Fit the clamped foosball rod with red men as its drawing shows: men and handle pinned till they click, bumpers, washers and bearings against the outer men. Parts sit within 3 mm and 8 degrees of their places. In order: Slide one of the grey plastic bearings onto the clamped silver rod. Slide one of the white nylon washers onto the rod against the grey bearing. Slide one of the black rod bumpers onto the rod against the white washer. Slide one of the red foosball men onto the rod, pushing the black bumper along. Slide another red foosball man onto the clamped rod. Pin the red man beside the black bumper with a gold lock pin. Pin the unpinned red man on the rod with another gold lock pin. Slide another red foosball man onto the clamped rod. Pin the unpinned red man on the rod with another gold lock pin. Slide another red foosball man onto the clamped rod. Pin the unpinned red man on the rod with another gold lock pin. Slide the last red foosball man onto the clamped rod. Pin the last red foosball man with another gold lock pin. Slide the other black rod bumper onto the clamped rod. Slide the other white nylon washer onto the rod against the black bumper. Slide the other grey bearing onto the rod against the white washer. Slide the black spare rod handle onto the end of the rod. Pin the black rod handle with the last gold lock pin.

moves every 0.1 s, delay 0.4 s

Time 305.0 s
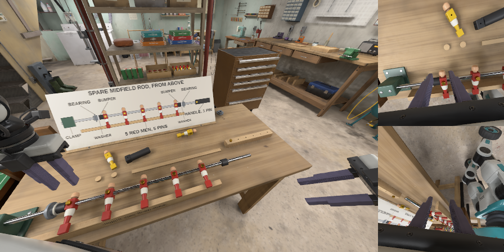C543 R586601287431570516479501402046e634542202 L402600294501600492596501527048e361543236 E512542

L439502529521500506500e509512473
L440501529521499506500e509513478
L441501529521499507500e509517483
L443501530520500507500e506515492
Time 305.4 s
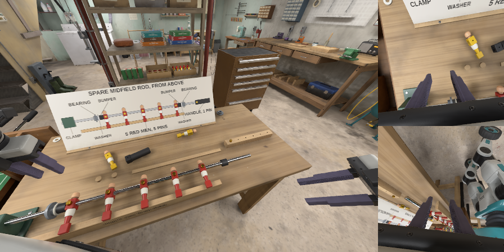C543 R586601287431570516479501402046e634542202 L379602305494598519596500527050e364547221 E512542

L447503531518500506500e503514501
L455505535515500504500e498511514
L463507539512500503500e494505524
L472510544507499502500e491499534
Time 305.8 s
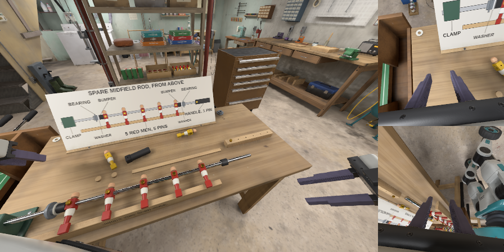C543 R586601287431570516479501402046e634542202 L353603318486587548596500527050e367553212 E512542

L480512547504499502500
L484514550502500501500
L486515549
L488512544e497469555
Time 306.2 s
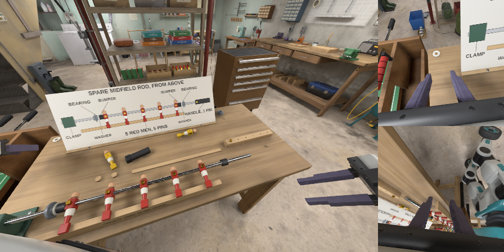C543 R586601287431570516479501402046e634542202 L333605333482573566596499527050e366557217 E512542

L489510538e502467554
L492507527e505476543
L494503517
L497501508
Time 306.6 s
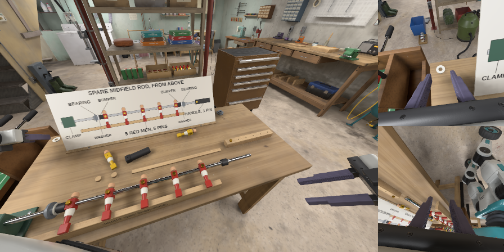C543 R586601287431570516479501402046e634542202 L325611354482571568596499527050e363551239 E512542

hold
hold
hold
L500503501
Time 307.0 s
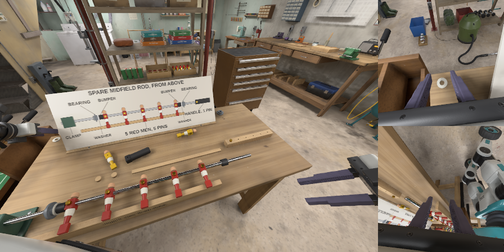C543 R586601287431570516479501402046e634541202 L321615366481571568596499527050e364540257 E512542

L499507502500499501500
L499511501
L499514501
L499515500
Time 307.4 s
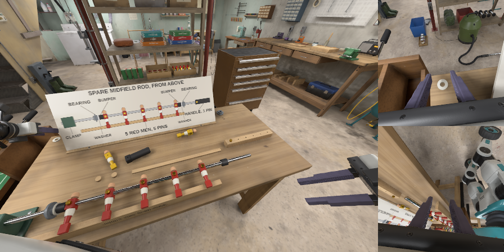C543 R586601287431570516479501402046e634542202 L321615367481571568596499527050e365540258 E512542

L500515500
Re500499500 L500513500e502506505
L500510500
L499506499
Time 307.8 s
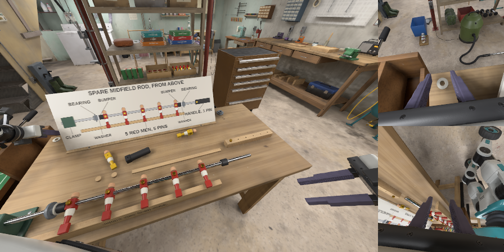C543 R586601287431570516479501402046e634542202 L321620368480571568596500528050e366539262 E512542

L500502501
hold
hold
hold
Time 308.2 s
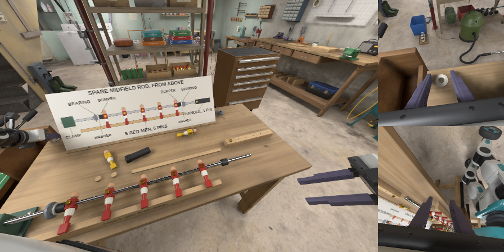C543 R586601287431570516479501402046e634541202 L321625368480571568596500528050e367541265 E512542

L500500500500500500460
L500500500500500500460
L500500500500500500460
hold
L501500500500500500465
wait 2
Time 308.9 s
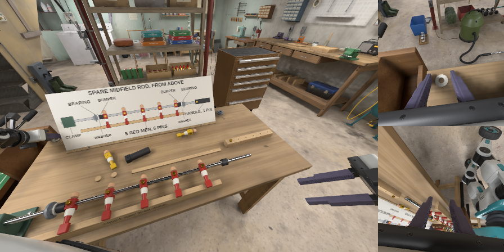C543 R586601287431570516479501402046e634541202 L320625368480571568596500528050e367541265 E512542

hold
hold
hold
L500495500
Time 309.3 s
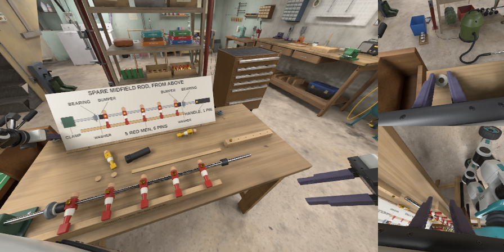C543 R586601287431570516479501402046e634541202 L321625368480571568596500528032e367541265 E512542

L500488499
L501479498
L503472494500501499500
Re501500500 L505472482e490501463
Re501500500 L509476469e491501451
L511479458500500501500e493501442
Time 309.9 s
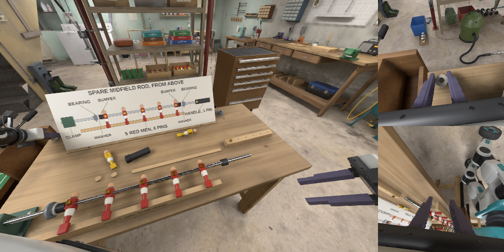C543 R586601287431570516479501402046e634541202 L321622367480571568596500528032e366540263 E512542

L515481451
L516483448
L517485450500502500500
L522488459498506502500e510500453
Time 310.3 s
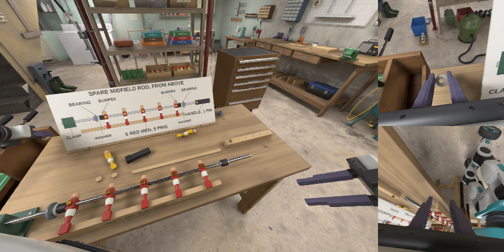C543 R586602287431570516479501402046e634542202 L324611358480571568596500528032e362541248 E512542

L527491471496511506500e509498466
L534494488495519511500e505495483
L539498501493526515500e500493497
L542499509493529517500e499494507
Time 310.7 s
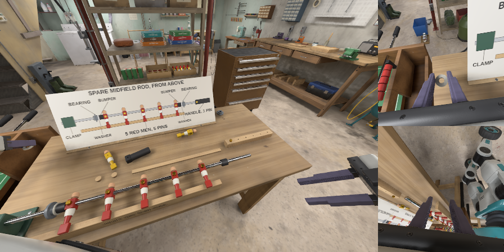C543 R586601287431570516479501402046e634542202 L330603335480570568596502527032e363540221 E512542

L543499511494530517500e497496509
L543499511495530517500
L542498511496530517500
L542498511497531517500
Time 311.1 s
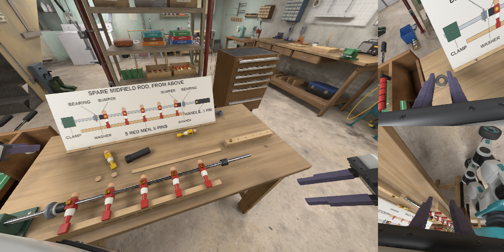C543 R586601287431570516479501402046e634542202 L345600331487573567597522495032e365538212 E512542

L542498510498531517500
L542497511499531517500e496501514
L542497511500531517500e497503517
L541498511501530516500
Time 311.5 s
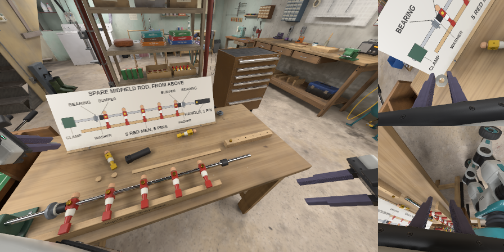C543 R586602287431570516479501402046e634542202 L364599336498575566576544452032e364536217 E512542

L542498510501530516500
L543496510502531516500
L544498509503531516500
L547499508505531515500
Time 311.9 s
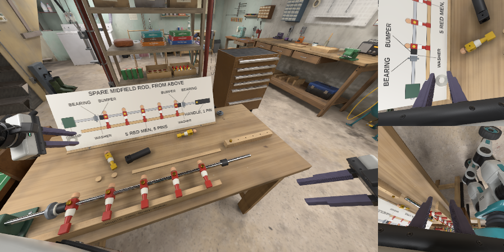C543 R586602287431570516479501402046e634542202 L383598340508577564531559425032e363535224 E512542

L551499506506531515500
L555499504506531515500
L559500503507531515500
L561501502508531514500
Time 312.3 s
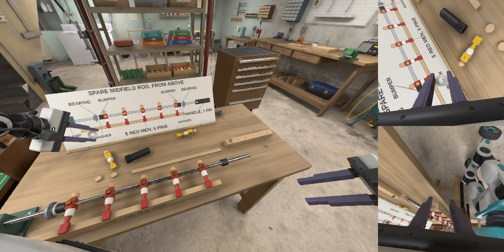C543 R586601287431570516479501402046e634542202 L402597345519577560479563425032e362535233 E512542

L562501501508530513500
L563500500509530513500
L563501500511530513500
L563501501512530513500e519506547
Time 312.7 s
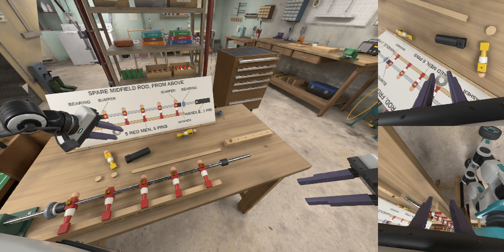C543 R586601287431570516479501402046e634542202 L428597346529577557434559454032e362536247 E512542

L563501501512530512500e523502547
L563500501513530512500e528505546
L562501500513530511500e531507543
L562501499513528510500e534505541
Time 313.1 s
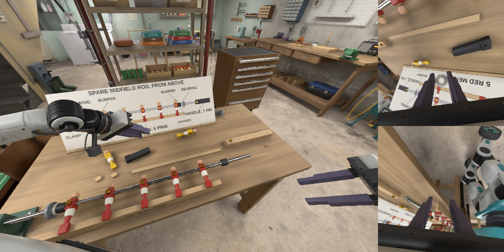C543 R586601287431570516479501402046e634542202 L452597346538576553413548493032e367540265 E512542

L562501498514526509500e538501539
L562502495513523508500e541503536
L561503493512520507500e545503533
L560504490510517505500e548504529
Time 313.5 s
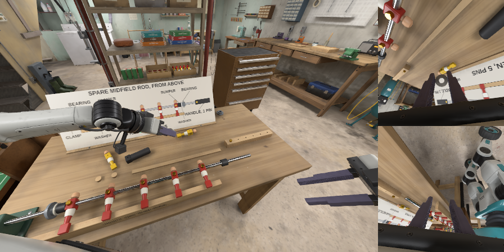C543 R586601287431570516479501402046e634542202 L484598346548574547416525548032e379542286 E512542

L559505488508514504500e550505525
L559506486507512504500e551506521
L560506486508512503500e554503517
L560506486508512503500e554499513
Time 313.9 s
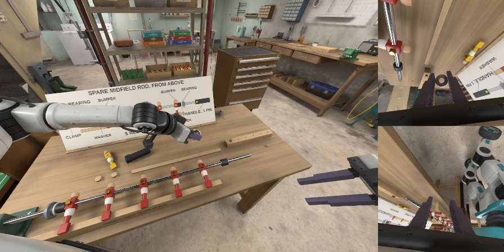C543 R586601287431570516479501402046e634542202 L512599343555572543436503576032e398543302 E512542

L559506486508512503500e556500508
L558506487508511503500
L554508487507510503500
L543512490506509502500
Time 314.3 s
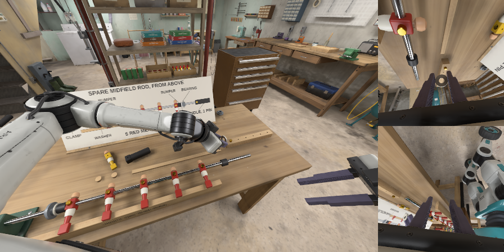C543 R586601287431570516479501402046e634542202 L538602337559570540452490587032e421545312 E512542

L529515493504507501500
L513520497502503500500
L500523500501501500500
L496519501
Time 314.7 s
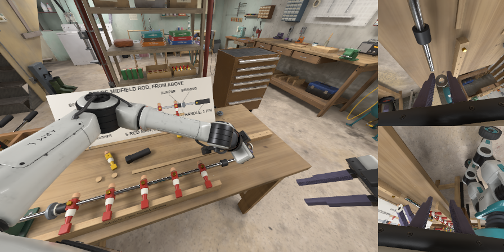C543 R586602287431570516479501402046e634542202 L563606331562569538469477592032e446546313 E512542

L496512502
hold
hold
hold
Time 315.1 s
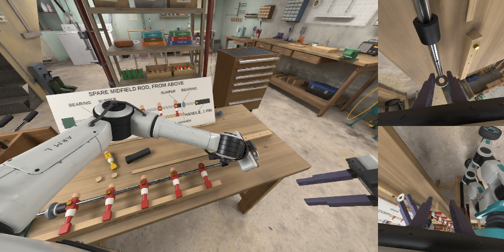C543 R586602287431570516479501402046e634542202 L569614330563568537473474593032e453551312 E512542

L497500499500500501500
L494499498500500502500
L494498498
L496499499499500501500
L497500499
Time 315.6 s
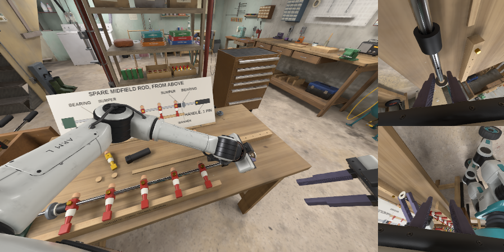C543 R586602287431570516479501402046e634542202 L568617330563568537473474593032e452553312 E512542

L497500499
L496500499
L496500499
L495500498
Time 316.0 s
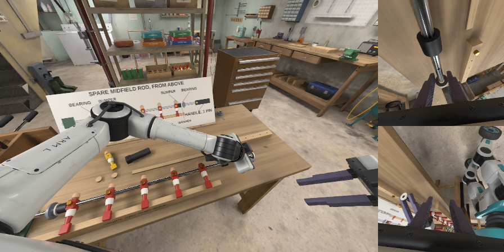C543 R586602287431570516479501402046e634542202 L565616329562570537474474593032e451551312 E512542

L495500498
L496500499
hold
hold
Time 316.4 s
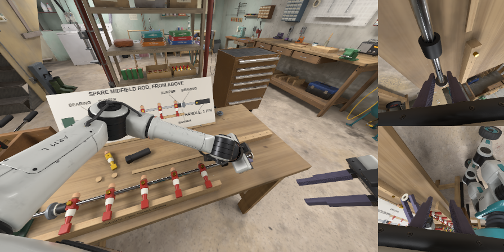C543 R586602287431570516479501402046e634542202 L564616329562570537474474593032e450551312 E512542

hold
L497500499
L493500498
L488500497
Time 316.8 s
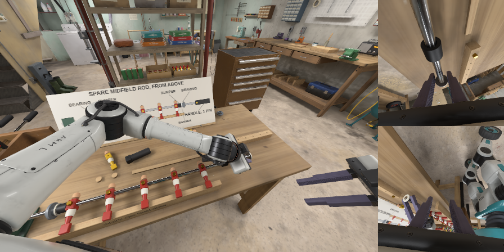C543 R586602287431570516479501402046e634542202 L562616328562570537474474593032e448551313 E512542

L483500495
L477501493
L474501492
L473500492
L474500493
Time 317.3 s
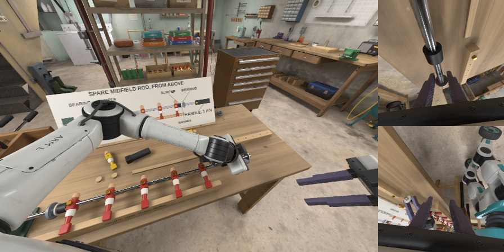C543 R586602287431570516479501402046e634542202 L559616328562570537474474593032e445551313 E512542

L479500494
L484501495
L490501497
L495500499
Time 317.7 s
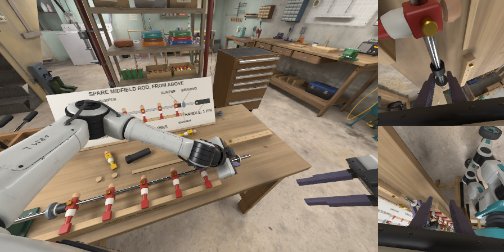C543 R586602287431570516479501402046e634542202 L548616324561570537474474593032e435551313 E512542

hold
hold
hold
R500490500 L500500500500500500518
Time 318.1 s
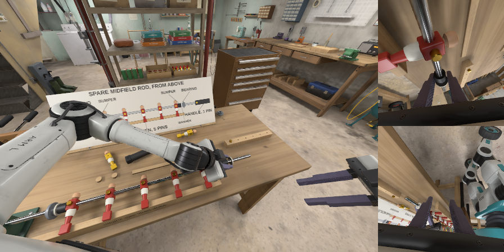C543 R586602287431570516479501402046e634542202 L541616322562570537474474593032e428551312 E512542

R500482500
R500487500 L499496499
L497490497
L495482494
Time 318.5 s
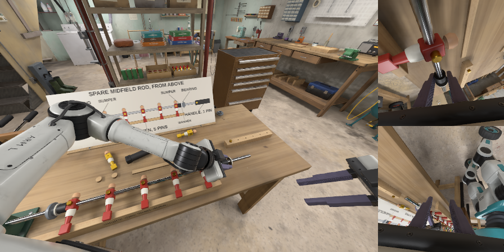C543 R586602287431570516479501402046e634542202 L540616322562570537474474593032e427551312 E512542

L494474491
L495464494
L497458497
L499460498
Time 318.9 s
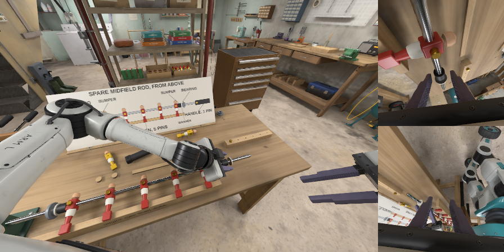C543 R586597287431570516479501402046e634541202 L539613321562570537474474593050e427550312 E512542

L501466499
L501476500
L500485500
hold
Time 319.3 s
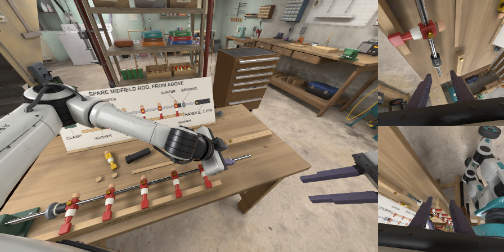C543 R586597287431570516479501402046e634541202 L537597319562570537474474593050e424540313 E512542

hold
L500500501
hold
B500500501
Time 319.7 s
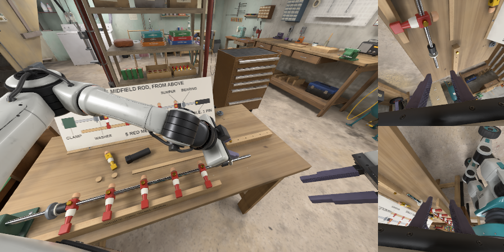C543 R586597287431570516479501402046e634541202 L537587318562570537474474593050e423532312 E512542

B500500506
B499500516
B498500529
L499500500 B497500540
R499500500 B496500549
R499500501 B495500558
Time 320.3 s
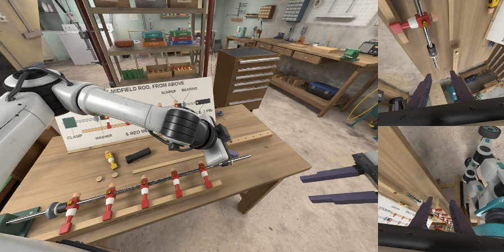C543 R586597287431570516479501402046e634541202 L537587319562570537474474593050e423532312 E512542

B495500565
L499500500500499500500 B495499570
B494499573
B494500575
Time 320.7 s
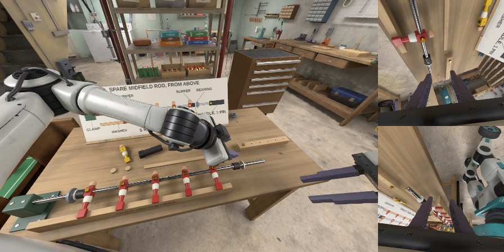C543 R586597287431570516479501402046e634541202 L537587319562570537474474593050e423532312 E512542

B494500575
B494500573
R500500500 B495499569
B496499563
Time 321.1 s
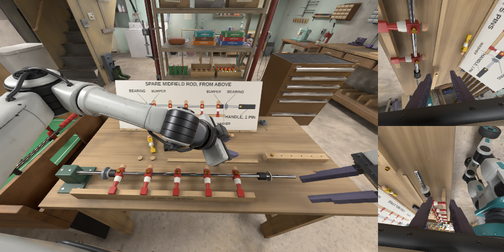C543 R586597287431570516479501402046e634541206 L537587319561570537473474593050e420532310 E512542

B496500555
B496500546
B497500537
R501500499 L501500500 B498500526
